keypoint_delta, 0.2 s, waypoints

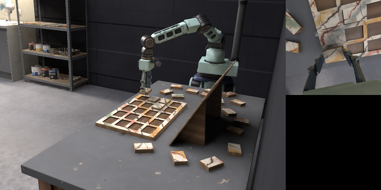R 40 519 1599, 1 100 2, -38 2 -92, 74. Base. Camera 599, 1 33 94, 100 -4 0

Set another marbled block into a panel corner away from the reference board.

R490511498499502491495498505 B500500500
